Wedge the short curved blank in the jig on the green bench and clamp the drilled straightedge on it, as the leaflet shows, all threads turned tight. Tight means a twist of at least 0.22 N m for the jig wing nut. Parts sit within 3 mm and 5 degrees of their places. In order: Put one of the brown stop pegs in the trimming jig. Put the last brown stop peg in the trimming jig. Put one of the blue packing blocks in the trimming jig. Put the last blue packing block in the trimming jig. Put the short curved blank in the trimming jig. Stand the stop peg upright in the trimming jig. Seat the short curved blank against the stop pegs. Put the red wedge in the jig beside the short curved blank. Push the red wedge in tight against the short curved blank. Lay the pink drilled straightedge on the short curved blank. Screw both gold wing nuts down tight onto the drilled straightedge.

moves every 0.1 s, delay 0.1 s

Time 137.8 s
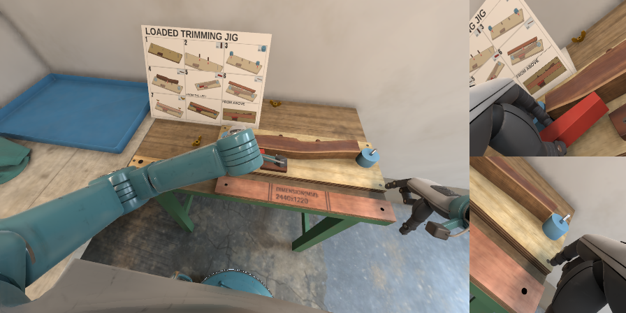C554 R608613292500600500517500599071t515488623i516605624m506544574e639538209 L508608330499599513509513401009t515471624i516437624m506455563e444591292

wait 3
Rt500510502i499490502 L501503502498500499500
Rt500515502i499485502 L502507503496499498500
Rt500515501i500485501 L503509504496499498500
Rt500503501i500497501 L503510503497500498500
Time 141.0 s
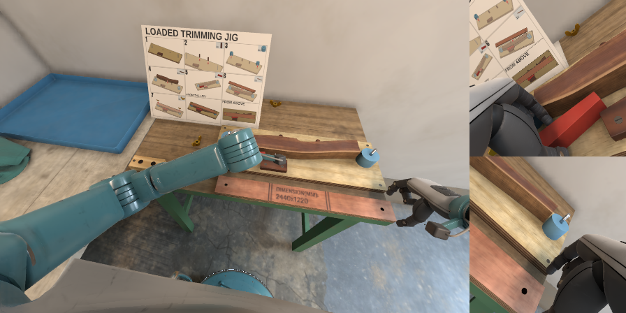C554 R608613292500600500517500599044t515506624i515587625m506544574e639538209 L510614331502600508510508401021t515479624i516429625m506456569e444593290

L489499499500503500500e485498501
L482499498500505500500m500500502e477497500
L479499498500506500500e473498498
L481500495500506500500i500499500
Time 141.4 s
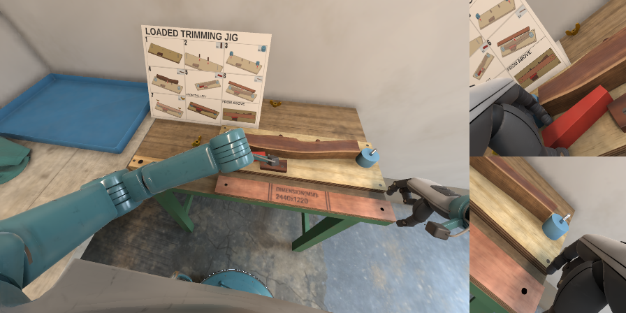C554 R608613292500600500517500599044t515506624i515587625m506544574e639538209 L505613331502600508505508400022t515479624i515428625m506457574e435592290

L485500490500506500500
L493499487500505500500
L502500486499505500500
L510500489499506500500
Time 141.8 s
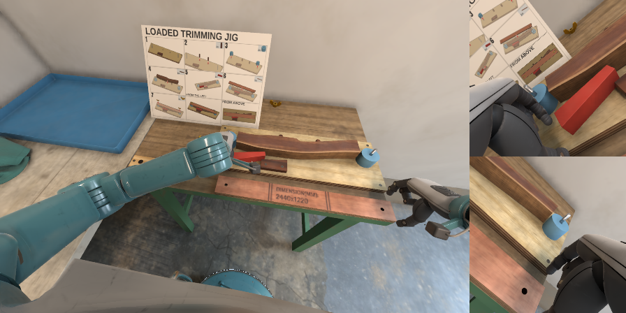C554 R608613292500600500517500599044t515506624i515587625m506544574e639538209 L500613327503600508497508400022t515479624i515427625m506457574e429593287

L516500496500506500500
L519500502500506500500
L520500504500506500500
L520500503500504500500
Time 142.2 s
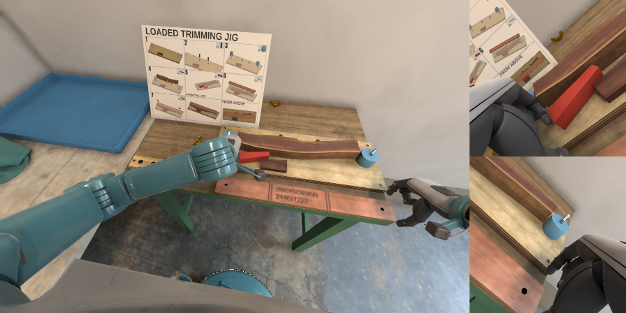C554 R608613292500600500517500599044t515506624i515587625m506544574e639538209 L507613325504600507488507401022t515479624i515427625m506457574e434593289

L521500503
L521500503
L520500503e518497506
L518500502
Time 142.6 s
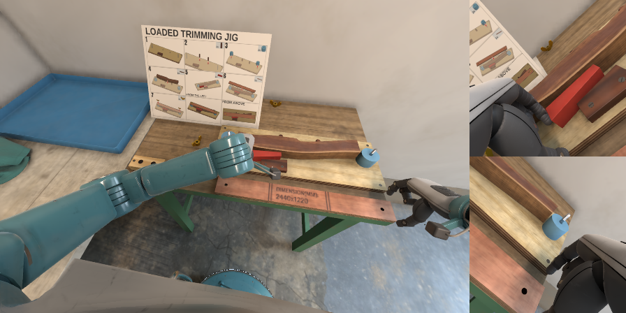C554 R608613292500600500517500599044t515506624i515587625m506544574e639538209 L515613326504600507485507401022t515479624i515427625m506457574e442592291

L514500502
L509499501
L504499501
hold
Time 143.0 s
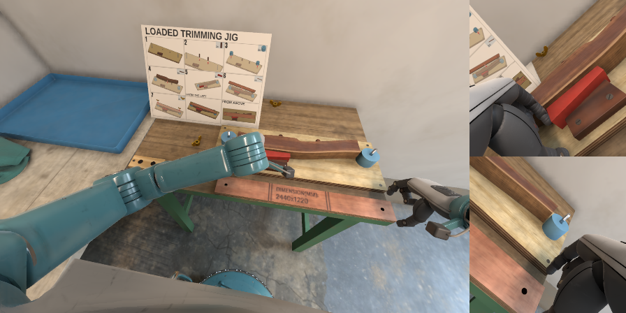C554 R608613292500600500517500599044t515506624i515587625m506544574e639538209 L520613327504600507485507401022t515479624i515427625m506457574e446591292

hold
L501500500
L502501500
hold
L501500499
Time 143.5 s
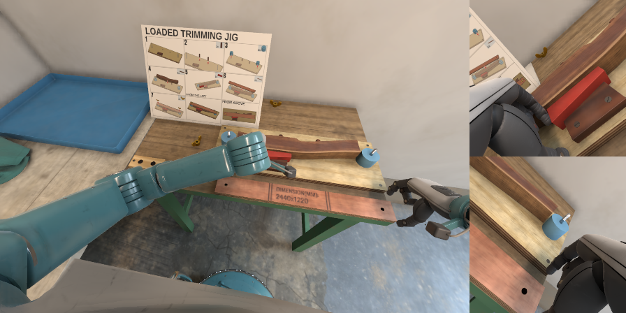C554 R608613292500600500517500599044t515506624i515587625m506544574e639538209 L521613327504600507485507401022t515479624i515427625m506457574e447591292

hold
L500500500
L498500500t500504500i500497500
L491499495499501500500t500509500i500491500
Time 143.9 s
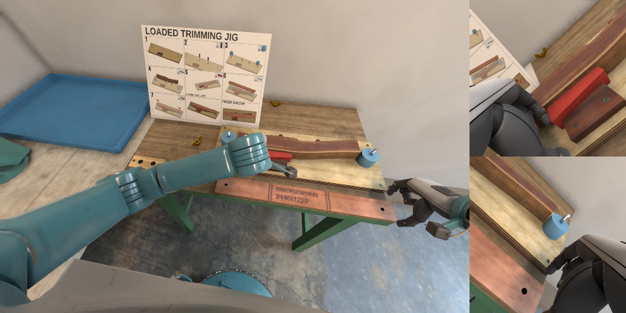C554 R608613292500600500517500599044t515506624i515587625m506544574e639538209 L521613327504600507485507401023t515479624i515427625m506457574e447592291

L482499489498501501500t500514500i500487500
L471499482
L464499477497500502500
L460498475497501502500e466502491
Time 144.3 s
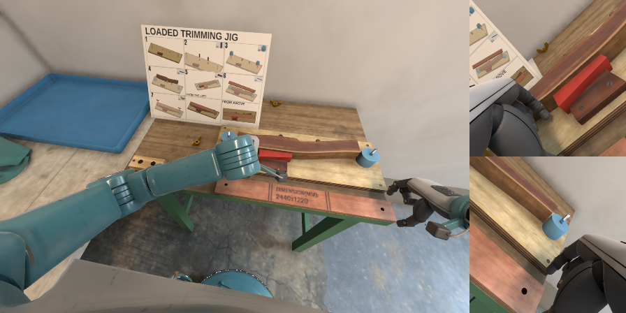C554 R608613292500600500517500599044t515506624i515587625m506544574e639538209 L512613321503600505485505401042t515492624i515414625m506457574e437594289

L461499476497501502500e465500490
L468501480497500502500e471499490
L478502486
L489502493498500501500
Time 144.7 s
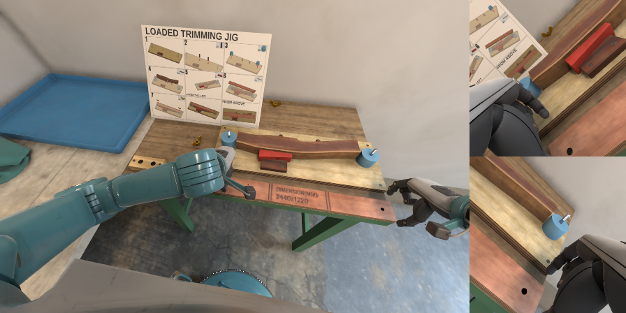C554 R608613292500600500517500599044t515506624i515587625m506544574e639538209 L497613312501600501484501401044t515494624i515413625m506457574e425594285

L496501498
hold
hold
R500508501 L500508500
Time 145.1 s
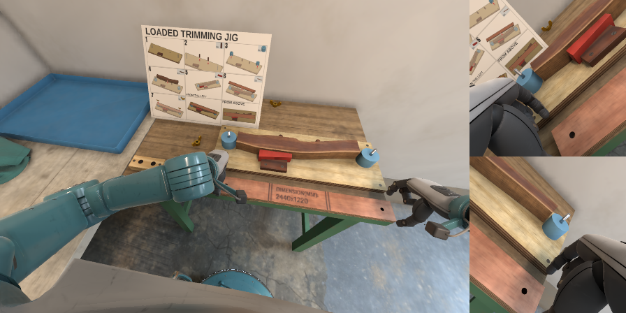C554 R608613292500600500517500599044t515506624i515587625m506544574e639538209 L495613311500600500483500401044t515494624i515413625m506457574e424594284

R501516502 L500517500
R500519502 L500519500
R500516501 L500515501
R500509500 L500509500
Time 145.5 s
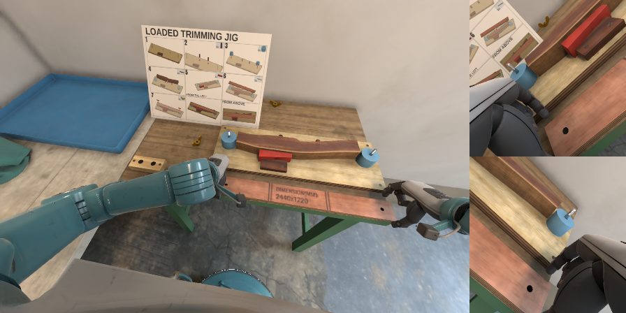C554 R608619292500600500517500599044t515506624i515587625m506544574e640540212 L496619311500600499484499401044t515494624i515413625m506457574e422595281

hold
R500500500
L500500500
Rt500502500i500498500 Lt500496500i500504500
Rt500504500i500495500 Lt500493500i500506500
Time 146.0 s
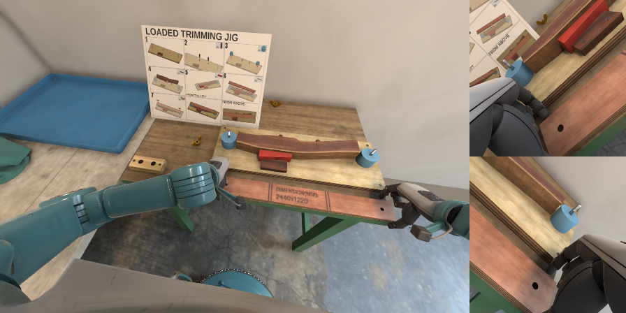C554 R608621292500600500517500599044t515507624i515587625m506544574e640540213 L496621311500600500484500401043t515493624i515414625m506457574e422595281

Rt500504500 Li500506500
Rt500504500i500495500 Lt500495500i500506500
Rt500504500i500495500 Li500500501
Ri500495500 Li501504500
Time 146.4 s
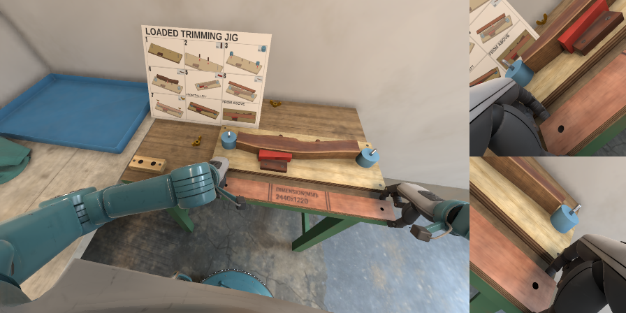C554 R608621292500600500517500599036t515511624i515581625m506544574e640540213 L496621311500600500484500401035t515488624i515419625m506457574e422595281

Rt500499500i500499500 Lt501490499i501511499m500500497
Rt500505500i500494500m500500499 Lt502484498i502519497
Rt501513499i501487499m500500497 Lt502483498i502518497m500500497
Rt502519497i502482497 Lt502481497i502520497m500500497
Rm500500497 Lt501480497m500500497
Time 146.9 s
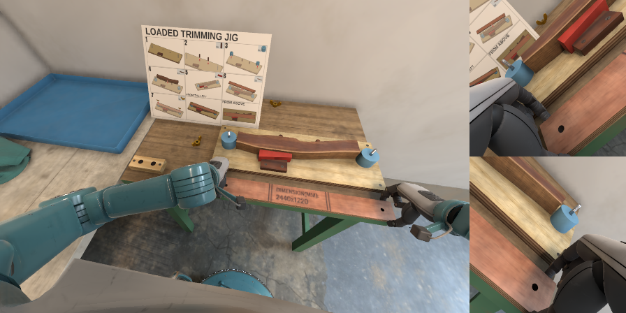C554 R608621292500600500517500599034t515512624i515578626m506544572e640540213 L496621311500600500484500401033t515487624i515421625m506456571e422595281

Rt501521497i502480496m500500497 Lm500500497
Rm500500497 Lm500500497
Rm500500497
Rm500500497 Lm500500497
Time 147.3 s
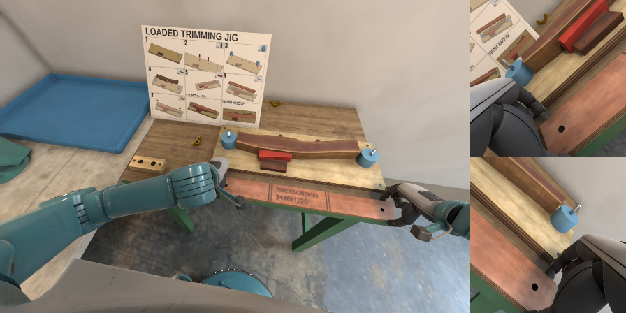C554 R608621292500600500517500599033t515513624i515578625m506544569e640540213 L496621311500600500484500401032t515486624i515421625m506456567e422595281

hold
Rm500500497
Lm500499498
hold
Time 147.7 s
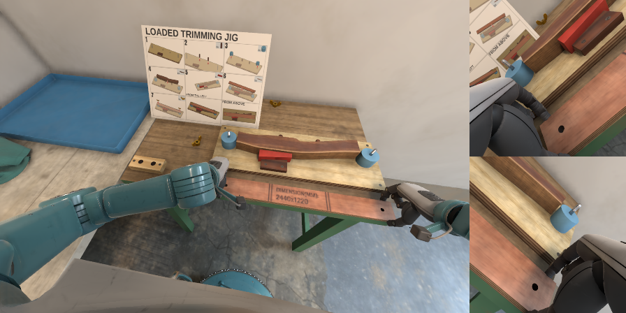C554 R608621292500600500517500599033t515513624i515578625m506544565e640540213 L496621311500600500484500401032t515486624i515421625m506456564e422595281

Rm500501498
hold
R500498501 L500498501
R500489504 L500489504
R500479510 L500479510
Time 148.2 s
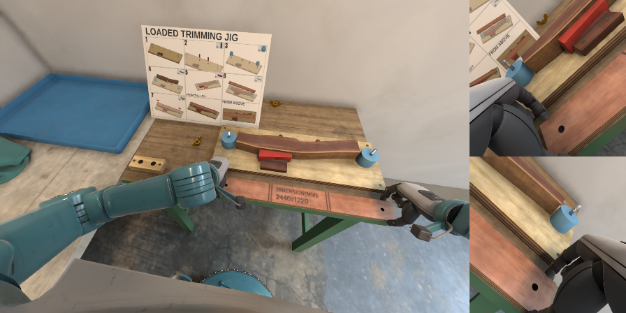C554 R608619293500600500517500599034t515513624i515578625m506545563e640540212 L495619311500600499484500401033t515486624i515421625m506455563e422595282

R500470522 L500470522
R499465533 L499466533
R499465539 L499465540e507479527
R499467539 L499467540
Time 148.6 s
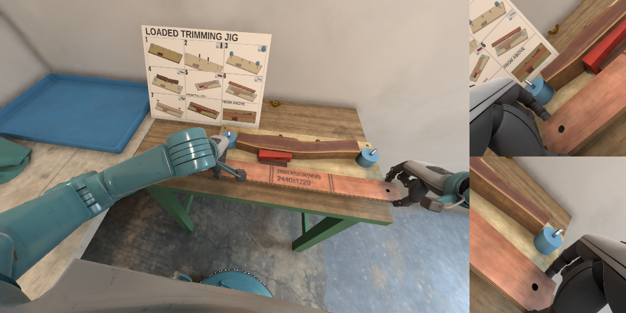C554 R608605305500600500517500599034t515513624i515578625m506545563e640540219 L495605324500600499484499401033t515486624i515421625m506455563e425589291

R499474533e499497529 L499474534
R499482525 L499483525
R500491514 L500491513
hold
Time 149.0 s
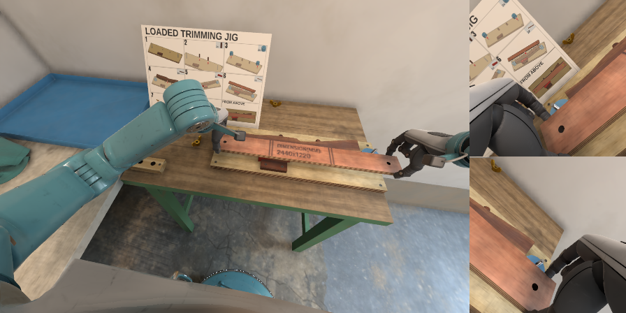C554 R608597316500600500517500599034t515513624i515578625m506545563e640539228 L495597335500600499484499401033t515486624i515421625m506455563e427583296

hold
L500500500
R500500501 L500500502
R501500508 L501500508
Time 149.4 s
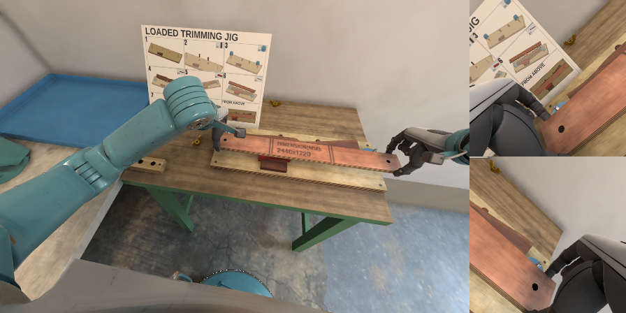C554 R608597316500600500517500599034t515513624i515578625m506545563e640539229 L495597335500600500484500401033t515486624i515421625m506455563e427583296

R502499516 L502500516
R503499523 L504500522
R504500526 L504500525
R504500525 L504500524
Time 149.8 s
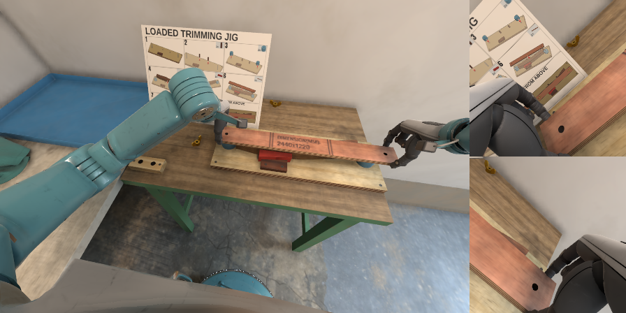C554 R609597325500600500517500599034t515513624i515578625m506545563e638540236 L496597343500600499484499401033t515486624i515421625m506455563e429581298

R503500520 L503500520501501500500
R502502511 L502501511
R501504504 L501504503
R500505500 L500505500
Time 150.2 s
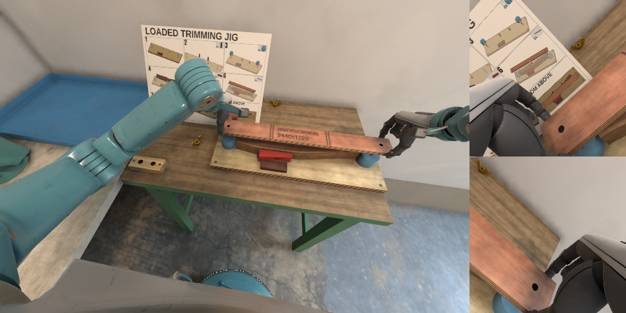C554 R610598331500600500517500599034t515513624i515578625m506545563e637541241 L497598349500600500483500401033t515486624i515421625m506455563e431580300

R499506500 L500506500
R499506500 L499507500
R500507500 L500507499
R500507499 L500507500
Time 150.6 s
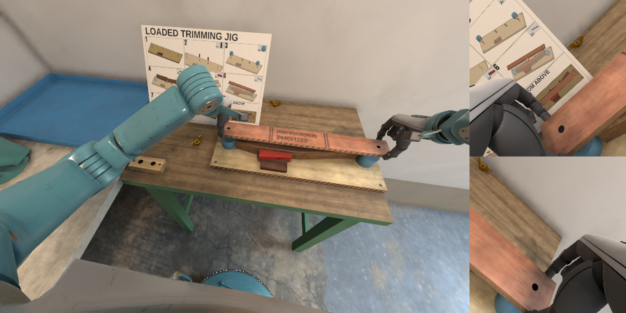C554 R610601331500600500517500599034t515513624i515578625m506545563e637542241 L497601349500600500483500401033t515486624i515421625m506455563e430581298

R500508499 L500508500
R500508500 L500508500t502480497
R500508500 L500508500
R500507500 L500507500
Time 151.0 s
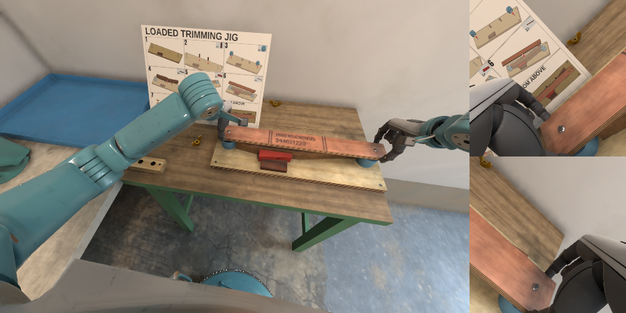C554 R610604330500600500517500599034t515513624i515578625m506545563e637543241 L497604349500600500483500401033t515487624i515421625m506455563e430583297

R500506500 L500508499
R500506500 L500509500
R500504500 L500509500
R500502500
